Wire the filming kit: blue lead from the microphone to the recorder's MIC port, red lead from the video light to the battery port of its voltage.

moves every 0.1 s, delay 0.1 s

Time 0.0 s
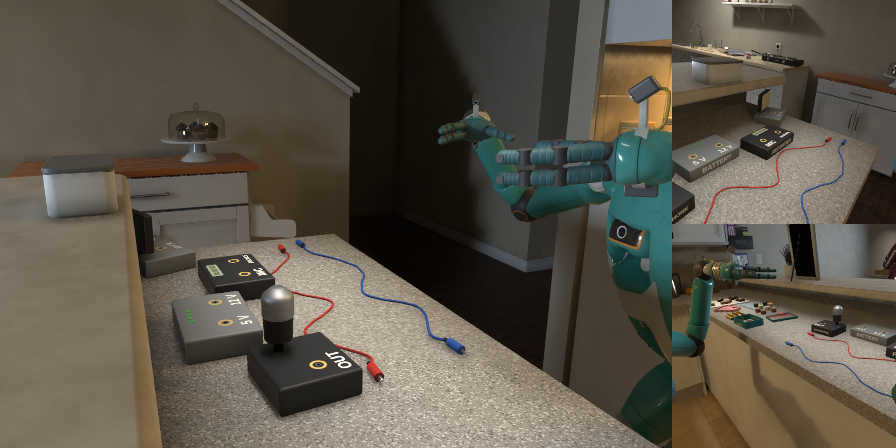C514 R575529561475507403403500525126t500425646i512574647m488574647e634585633 L556522413418507557556494582126t500575645i512426647m488426647e628589377

hold
R500497500 L501497500e504496498
R501490500500500501500e495496495 L501490500500500501500e509487495
R502481500e492490491 L502481500e513478494
R502474500500500501500e493483491 L502474500500500501500e513471494
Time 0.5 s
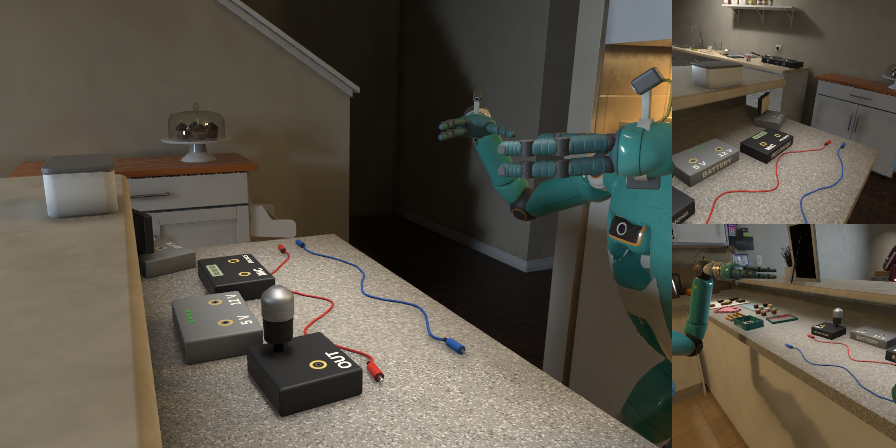C514 R575526561475506403403499524126t500425646i512574647m488574647e633584632 L556519413418506557556495582126t500575645i512426647m488426647e629587376

R502470500e494476493 L502469500e512466494
R501473500e497477494 L502472500e511469496
R501476500500500501500e500478494 L502476500500500500500e510473498
R501478500e502479494 L501478500500500501500e511475499
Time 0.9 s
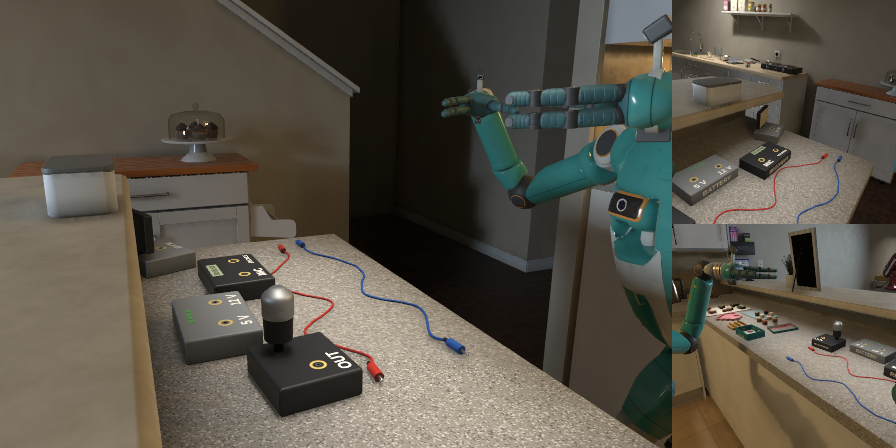C514 R576513561476506403403498524126t500425646i512574647m488574647e630575629 L557506413418505557557495582126t500575645i512426647m488426647e634573374

R501480500e503479494 L500480500e511476500
R500482500e505480493 L500482500e512476500
R498485501e506481492 L498485499500500499500e514476499
R497491500500500498500e508484491 L496492499500500498500e516478500
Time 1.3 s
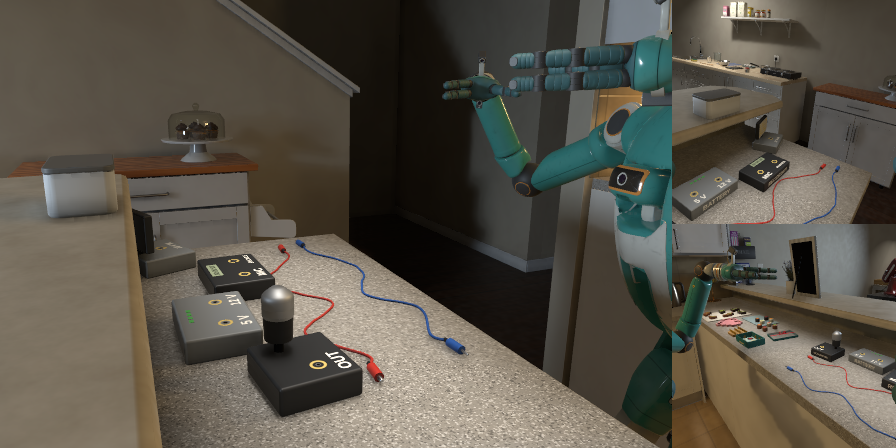C514 R577504561476506403403497524126t500425646i512574647m488574647e631565626 L558497413418504557557496582126t500575645i512426647m488426647e639562373

R495500500500500497500e507491493 L495501500500500497500e514486499
R496504500 L496506500e508495499
hold
hold
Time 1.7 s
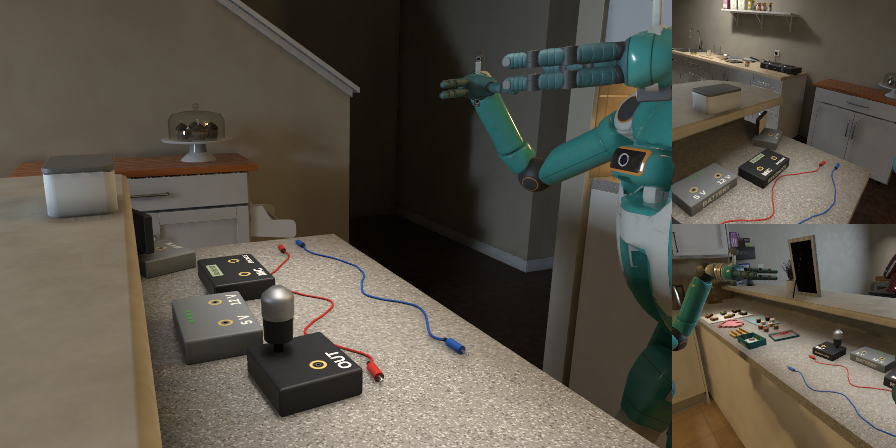C514 R575505561476507403403500524126t500425646i512574647m488574647e634561623 L556498413418507557557494582126t500575645i512426647m488426647e644556373

hold
R501498500
hold
hold
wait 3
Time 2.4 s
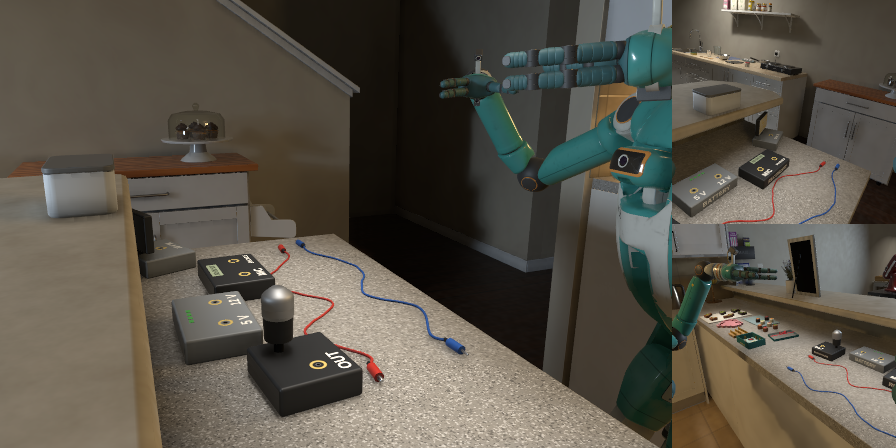C514 R575504561476507403403500524126t500425646i512574647m488574647e633561623 L556497413418507557557494582126t500575645i512426647m488426647e644556373

hold
B503500505
B511500516
B521500530
L496501500 B531500544
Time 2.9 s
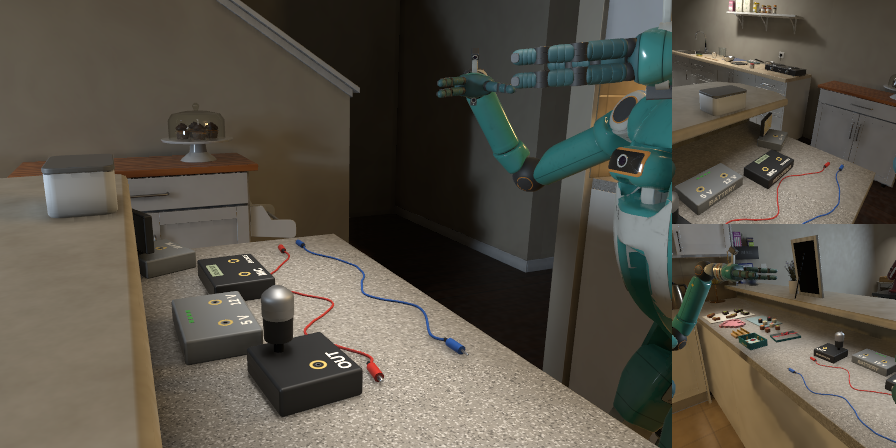C514 R571504558479507402402499521126t500425646i512574647m488574647e629561622 L557496409416506554554494584126t500575645i512426647m488426647e645556372

B539500555
B545501564
B549501570
B551502572
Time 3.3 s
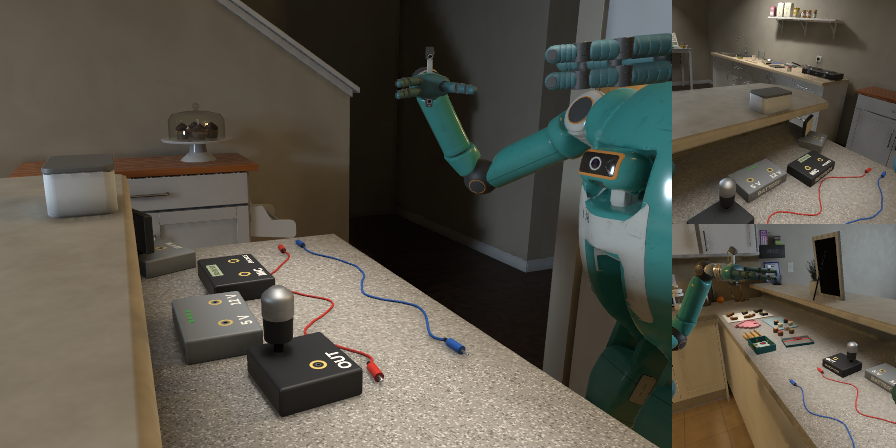C514 R545504539496506400400499504126t500425646i512574647m488574647e595561613 L556497390408506539539494592126t500575645i512426647m488426647e650556369

B551502572
B547502568
B543501563
B537501553
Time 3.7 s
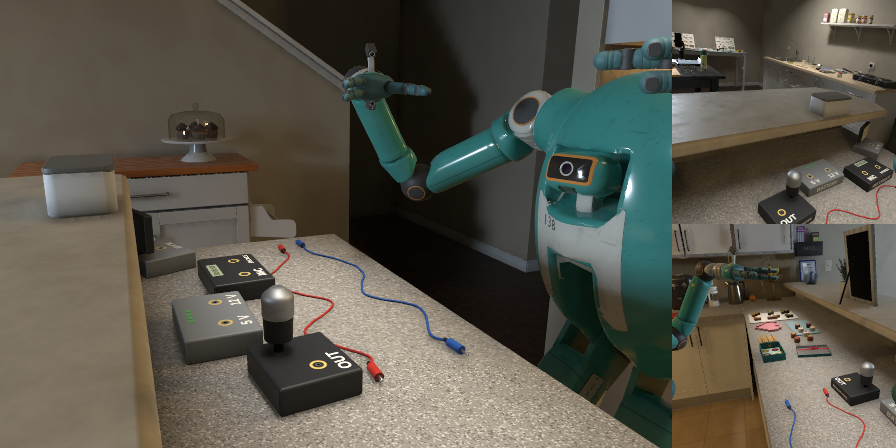C514 R518504509518507402402500482126t500425646i512574647m488574647e551561593 L561497366402507518518494598126t500575645i512426647m488426647e658556366

B529500542
B520500529
R502499502500501500500 B510500515
hold
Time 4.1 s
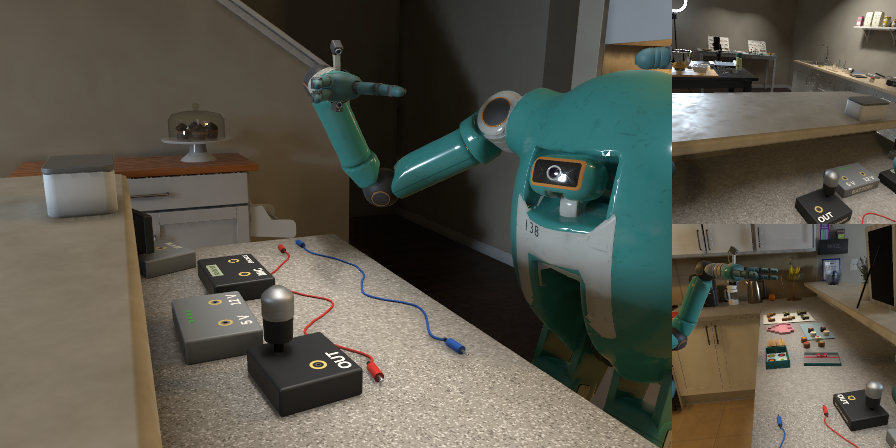C514 R506504491529507404404500471126t500425646i512574647m488574647e527561575 L566497354400507507507494600126t500575645i512426647m488426647e663556365

hold
hold
hold
hold
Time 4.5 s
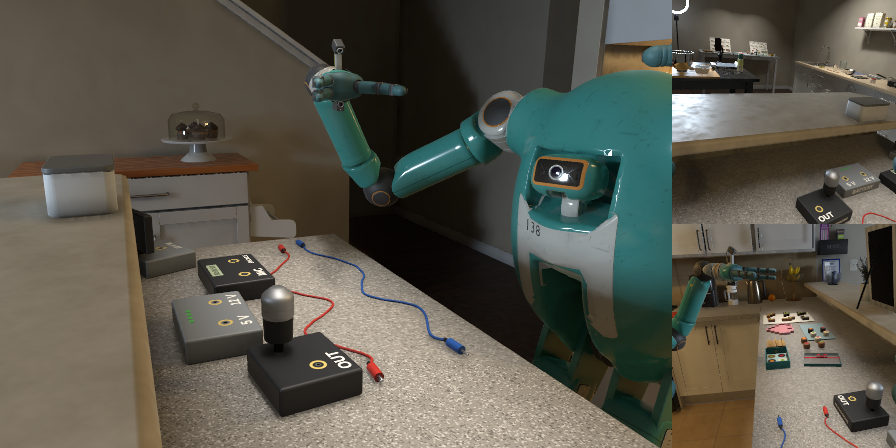C514 R507504492528507404404500472126t500425646i512574647m488574647e526561575 L567497354400506507507494600126t500575645i512426647m488426647e663556365

hold
hold
hold
hold
hold
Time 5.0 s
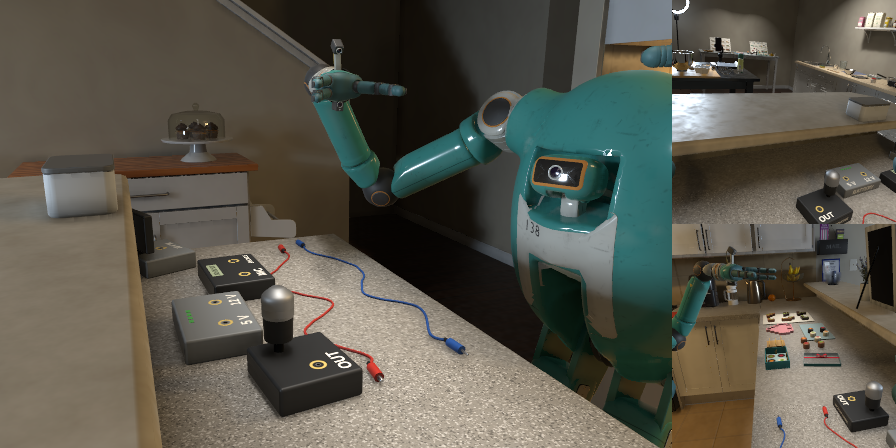C514 R507504492528507404404500472126t500425646i512574647m488574647e526561575 L567497354400506507507494600126t500575645i512426647m488426647e663556365

R500500500
L500500500
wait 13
R498500503504500501500t500505500i500495500m500495500 L498500505499502496500t500495500i500505500m500505500
R497499506508501503500t500512500i500488500m500488500 L494500512498504492500t500488500i500512500m500512500
R495500509514502506500 L490501520497507486500t500488500i500512500m500512500
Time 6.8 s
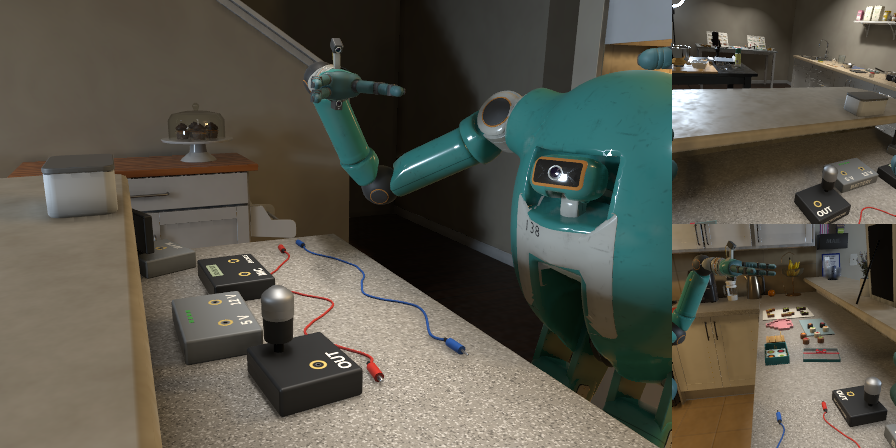C514 R506504492528511405404500472126t500428646i512571647m488571647e525560575 L566497356401511509508495600126t500572646i512429647m488429647e663554364

R492502512520502508500t500510499i500490499m500490499 L486506526495510481500t500490500i500511500m500511500
R491504514523502509500t500507500i500489500m500489500 L485511529494511478500t500493500i500511500m500511500
R491507514523502509500t500506500i500489500m500489500 L485516529493511478500t500494500i500511500m500511500
R492509514523503509500t500506500i500488500m500488500 L486519529492511479500t500495500i500511500m500511500
